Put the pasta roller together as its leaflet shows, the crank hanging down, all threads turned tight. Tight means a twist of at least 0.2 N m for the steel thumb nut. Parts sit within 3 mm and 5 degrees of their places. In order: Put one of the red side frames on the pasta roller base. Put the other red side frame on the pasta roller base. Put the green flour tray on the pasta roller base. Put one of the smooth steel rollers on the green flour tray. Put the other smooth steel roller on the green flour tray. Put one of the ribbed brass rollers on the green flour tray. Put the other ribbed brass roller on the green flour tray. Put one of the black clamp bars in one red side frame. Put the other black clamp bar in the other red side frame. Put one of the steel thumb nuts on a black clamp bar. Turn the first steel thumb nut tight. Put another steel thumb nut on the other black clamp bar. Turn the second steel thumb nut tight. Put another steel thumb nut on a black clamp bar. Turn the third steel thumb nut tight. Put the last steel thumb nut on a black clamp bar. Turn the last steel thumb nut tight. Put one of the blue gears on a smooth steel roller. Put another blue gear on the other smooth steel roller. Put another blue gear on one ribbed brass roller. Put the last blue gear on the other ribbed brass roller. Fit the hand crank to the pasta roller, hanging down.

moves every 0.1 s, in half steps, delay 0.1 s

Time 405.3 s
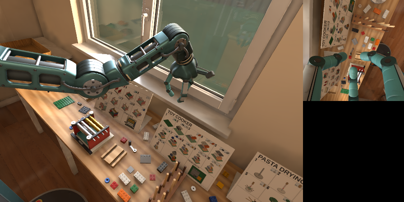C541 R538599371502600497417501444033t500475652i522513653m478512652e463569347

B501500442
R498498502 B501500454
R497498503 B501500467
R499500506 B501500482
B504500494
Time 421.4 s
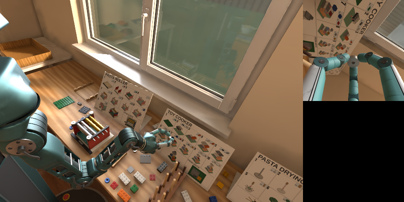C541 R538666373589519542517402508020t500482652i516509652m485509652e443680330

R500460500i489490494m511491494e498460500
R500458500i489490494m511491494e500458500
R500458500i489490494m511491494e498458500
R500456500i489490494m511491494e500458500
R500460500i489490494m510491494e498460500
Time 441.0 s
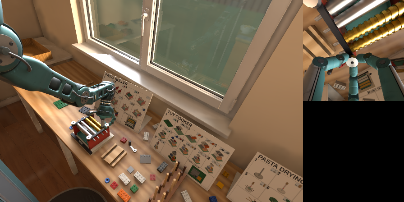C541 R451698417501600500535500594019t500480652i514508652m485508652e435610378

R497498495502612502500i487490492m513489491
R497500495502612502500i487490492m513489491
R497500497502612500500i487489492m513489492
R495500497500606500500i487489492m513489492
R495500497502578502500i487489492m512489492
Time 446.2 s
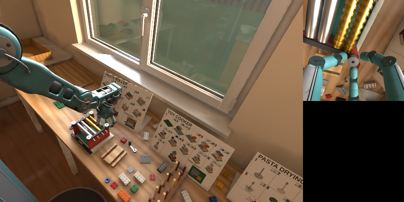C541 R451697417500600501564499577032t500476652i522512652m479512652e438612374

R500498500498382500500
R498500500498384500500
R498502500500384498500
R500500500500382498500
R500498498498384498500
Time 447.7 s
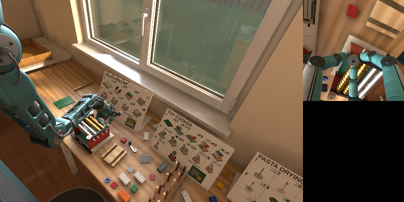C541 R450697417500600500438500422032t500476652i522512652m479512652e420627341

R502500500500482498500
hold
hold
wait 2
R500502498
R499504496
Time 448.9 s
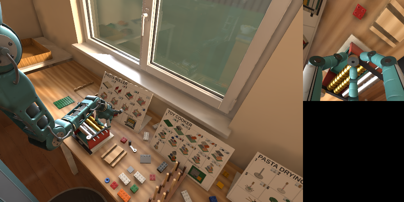C541 R450698416501600501449501414032t500476652i521512652m479512652e420627339

R502500500500506502500t500504500i496498500
R500500500498512502500t500504500i496498500m503498500
R500500500498536502500t500504500i496498500m503498500
R498500500498562500500t500499500i496498500m503498500
R498502498500584500500t500499500i501500500m504498500
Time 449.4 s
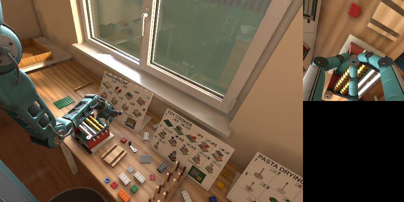C541 R451697416499600499433499426022t500481653i517510653m483510652e420627341

R498502500500600500500t500504498i497498498m502499499
R500500500500608500500t500511496i491495495m507496496
R502498502498610500500t500515494i485491492m512493493
R500500502498610500500t500515494i485491492m515491492
R500498502498612500500m514491492
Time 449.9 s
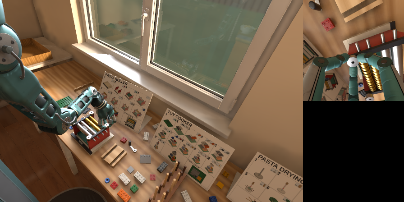C541 R450698416499600500402499522019t500481652i515509651m485509652e422623357

R500498500500612500500
R502498500500612500500
R500498500498612502500
R500498500498612502500
R500498498500612500500
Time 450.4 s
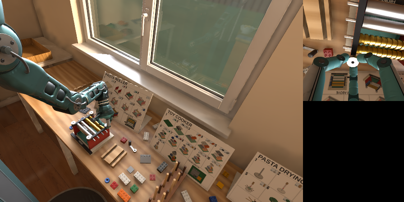C541 R450698417500600500470500595019t500481653i515509651m485509652e429614375

R500498498500610500500
R500498498500610502500
R500498498500612502500
R498498498500612500500t500514493i487491493m513491492
R498498498500612500500i487491493m513491492
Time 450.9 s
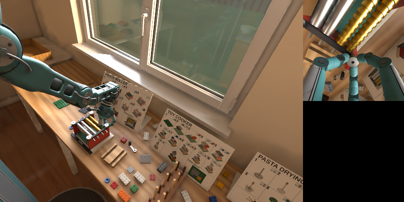C541 R451698417500600500559500580019t500481653i515509652m485509652e437610377

R498498498500612500500i487491493m513491492
R498498498502610500500i487490492m513491492
R498498500502612500500i486490492m513491492
R498498500502612500500i487490492m513490492
R498498500502612500500i487490492m513490492
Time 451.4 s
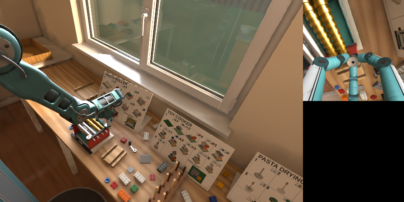C541 R451698416499600499599500490019t500481652i515509652m485509652e437618363

R498498500500612498500i487490492m513490492
R498498500500612498500i487490492m513490492
R498498500500612498500i487490493m513490492
R498496500503606497500i487490493m513490492
R500496500501600496500i487490493m513490492
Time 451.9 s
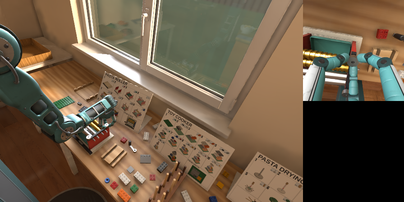C541 R450698416498600498542499409019t500481653i515509652m485508652e427625347

R500498500500592498500i487490492m512490492
R500498502503580497500i487490492m512490492
R500496502503556497500i488490492m512490492
Ri488490493m512490492
Ri488490493m512490492
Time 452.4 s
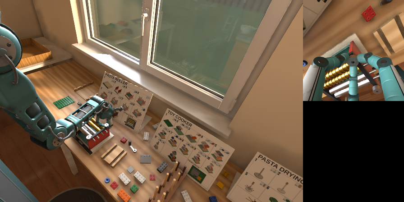C541 R450698416499600500474499403019t500481652i515509652m485508652e421627340

R502496502500500498500i488490493m512490492
Ri488489493m512490492
Ri489490494m512490493
Rt500507497i494495497m506495497
R500496502500498498500t500499500i499500500m501500500
R500496502501476496500i501500500m499500500
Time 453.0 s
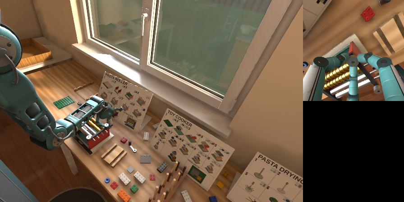C541 R450698416499600500474499403019t500481652i515509652m485509652e421627340

R500498500500444498500t500498500i501501500m499501500
R502500500500422500500i501501499m498501499
R502500500500406500500t500497500i502501499m497502499
R502500500500396500500t500497499i503502499
R502500502500388500500t500497500i502501500
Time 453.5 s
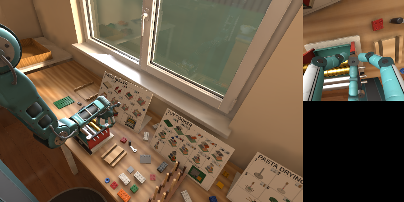C541 R450697416501600500537500407027t500477653i518511652m482510651e426626345

R502500502500384500500t500499500i502501501m498501501
R502498502498382500500m498501501
R500498502498382500500
R500500500498382500500i501500500
R500500500498384500500
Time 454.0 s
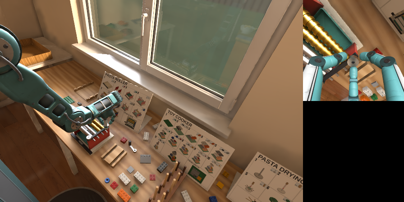C541 R451697417501600501599499489031t500475653i521512653m479512652e436619362

R500500500498384500500
R500500500498382500500
R498498500498382500500
R498498502498384500500
R498500502498384500500
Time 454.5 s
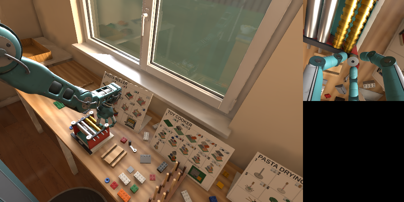C541 R451697417501600501564499577032t500476653i521512652m479512652e437612375

R498500500498382500500
R498500498498382498500
R500500500500384498500
R500500500500384500500
R500500498498384500500
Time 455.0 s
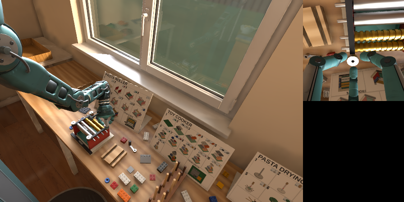C541 R451697417500600501451499587032t500476653i521512652m479512652e426617370

R498500498498384498500
R498500498500382498500
R500500498500382500500
R500500498500384500500
R500500498500386498500
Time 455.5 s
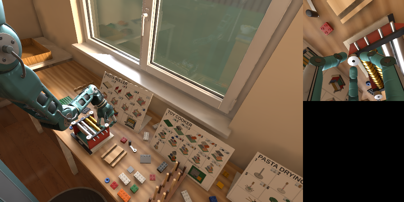C541 R451697417500600500400500496032t500476653i521512652m479512652e421625351

R498500498502390500500
R500500500502400500500
R502500500502410498500
R502500500500434498500
R502500500500470498500
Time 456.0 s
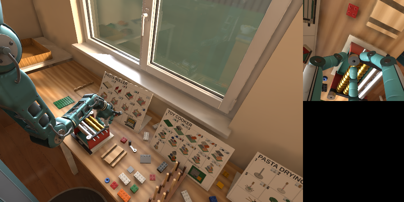C541 R450697417501600500443501417032t500476653i521512652m479512652e420627340

R502500500500492500500
hold
hold
hold
R499502496500502502500t500505500i496498500m504498500
R497506493500504502500
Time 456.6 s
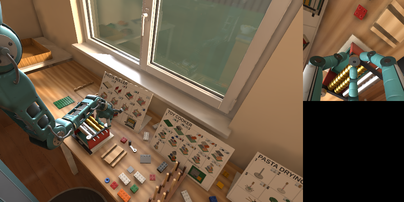C541 R451697417501600500450501413032t500476653i521512652m479512652e420627340

R499504496500508502500t500505500i496498500m504498500
R498502500500514500500t500501500i496497500m504498500
R498500500498534500500i496497500m504498500
R498500498498560502500i498499500m504498500
R498502498500584500500t500504498i497498498m503498498
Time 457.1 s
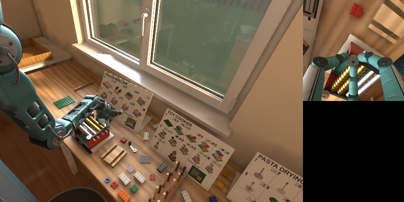C541 R450698416500600500438500422023t500479653i517510653m484509653e420627340

R500502500500600500500t500510496i491495495m508495495
R500500502500608500500t500515494i486492492m514492492
R502500502500612500500t500516493i485491492m515491491
R502498502498612500500i486492492m515491491
R500498500498612500500
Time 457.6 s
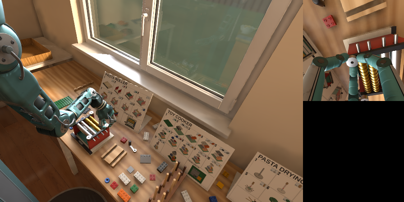C541 R450698416499600501400499501019t500480653i514508652m485509652e421624353

R500498500500612500500
R500498500500612502500m514491492
R500498498500612502500
R500498498498612502500i487492493m514490492
R501498496498610502500i487492493m515490492
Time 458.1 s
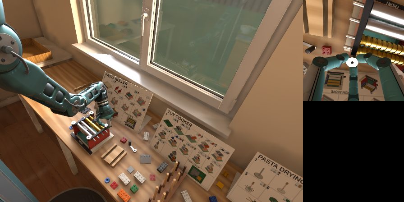C541 R450698416500600501460499592019t500480653i514508651m485509652e429614374

R499498496500608502500m515490491
R499498496500584502500i487491492m515490491
R499498496500556502500i487491492m515489491
R497498495500540500500i487491492m515489491
R497498495500536500500i487491492m515489491
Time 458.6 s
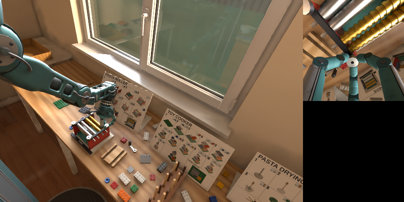C541 R451698417500600500535500594019t500480652i514508652m485509652e436610378

R497500495500536502500i487491492m515489491
R498500498500540502500i487491492m515489491
R498500498502564500500i487491492m515489491
R497500497502594500500i487491492m515489491
R497500495502608500500i487491492m514489491
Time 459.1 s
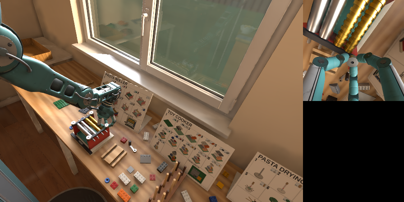C541 R451698417500600500568500573019t500480653i514508652m485509652e438611375

R497500495500610500500i487491492m514489491
R497500495500612500500i487491492m514489491
R497500497502614500500i487491492m514489491
R497500497502614500500i487491492m514489491
R497500497502612498500i487491493m513489492
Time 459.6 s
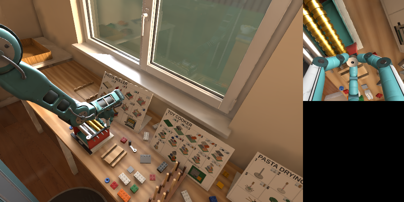C541 R451698416500600499595500469019t500480653i515508652m486508652e433622356

R497498497502612498500i487491493m513489492
R496498499502612498500i487491493m513489492
R496498499502608498500i487491493m513489492
R496498499502602498500i487491493m513489492
R498496500500592498500i487491493m512489492
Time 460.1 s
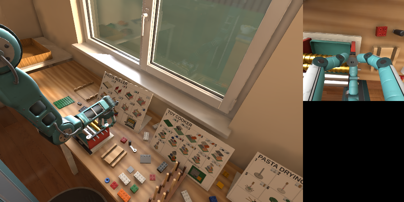C541 R451698416499600499533499406019t500480653i514508652m486508652e425626344

R498496500500580498500i488491493m512489492
R498496502503556497500i488491493m512489492
R500496502503526497500i488490493m512489492
Ri488490493m512489492
Ri488490493m512488492
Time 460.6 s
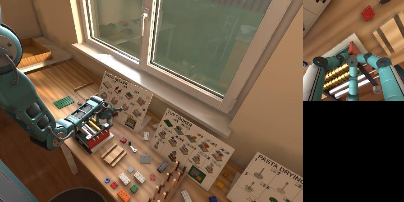C541 R450698416499600499473499404019t500480653i514508652m486508652e421627340

Ri488490493m512488492
Ri488490493m512488492
Ri488490493m512488492
R501494504i488490493m512488492
R501492504i489490493m512488492
Rt500516493i489490493m512488492
Ri489490493m512488491
Ri489490493m512487491
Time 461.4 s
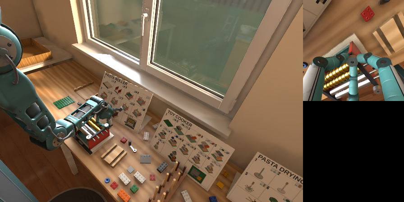C541 R450698416500600499473499404019t500480653i514508652m485508652e421627339

R500500500500500500500t500515493i489490493m513487491
Ri489490493m513487491
Ri489490493m513487491
Ri489490493m512487491
Ri489490493m512487491
R500500500i489490493m512487491
Ri489490494m512487492
Ri489490494m512487492
Ri489490494m512487492
R500498502t500509496i493494496m507492495
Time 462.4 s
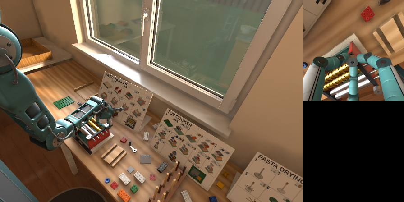C541 R450698416500600499474499404019t500480653i515508652m485508652e421627340

R500494502502498498500t500502499i499499499m501499499
R501492504504484499500t500499500i501500500m499500500
R502494502502454500500t500499500i501501500m499501500
R502496502500428500500t500498500i501501500m499501500
R500500500500410500500t500497500i501501499m499501499
R500500500500398498500t500496499i504502499m496502499
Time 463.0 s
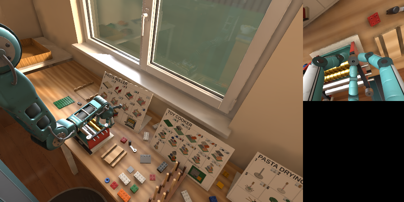C541 R450697416500600501504501400024t500478653i517510653m483510652e422627340

R502500502500390498500t500498500i505503500m496502500
R502500502500386500500t500499500i504502500
R502500502498384500500i501501500
R502498502498382500500
R502498500498382500500
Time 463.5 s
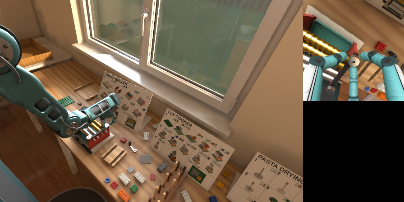C541 R451697417501600501587500451033t500475653i522513652m479512652e432623353

R500500500498382500500
R500500500498382500500
R500500500500382500500
R498500500500384500500
R498498500498384498500
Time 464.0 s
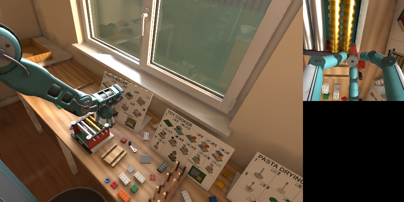C541 R451697417500600501576499564033t500475653i522512652m479512652e437612374

R500498502498382498500
R500500502500382500500
R498500500500384500500
R498500498498384498500
R500500500500382498500
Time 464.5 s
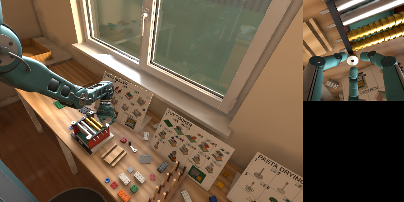C541 R451697417499600501478499597033t500475653i522512652m479512652e429614374

R500500500500382498500
R498500498500384498500
R498500498500384498500
R500500498500384498500
R500500498500384498500
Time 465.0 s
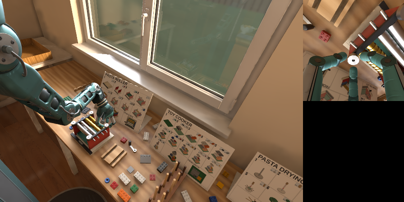C541 R450697417499600501406499535033t500475653i522512652m479512652e422622360

R498500498500386498500
R498500498500386498500
R500500498502396500500
R502500500502408500500
R502500500502426498500
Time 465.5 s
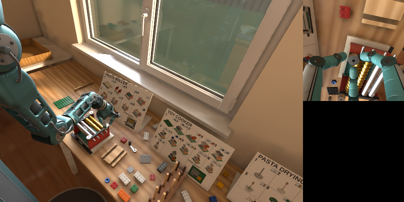C541 R450697417500600500429500430033t500475653i522512652m479512652e420627341

R502500500502458498500
hold
hold
R500500500
hold
hold
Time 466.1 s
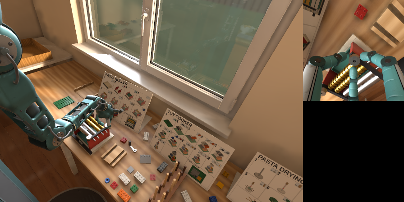C541 R451697417500600501450501413033t500475653i522512652m479512652e420627339

R500504498
R499504496
R498502498498500500500
R500500500
hold
Rt500503499i498499500m502499500
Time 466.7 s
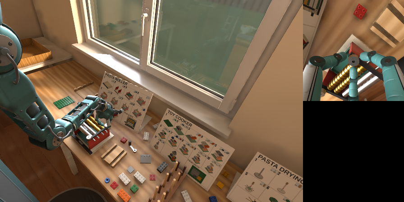C541 R451698416500600500450501413033t500475653i522512652m479512652e420627340

R500500500500502500500t500506499i496498500m504498500
R500502500500504502500t500505500
R500502500500506502500t500504500i496498500m504498500
R500500500500510500500t500504500i496498500m504498500
R500500500500516500500t500505500i496498500m504498500
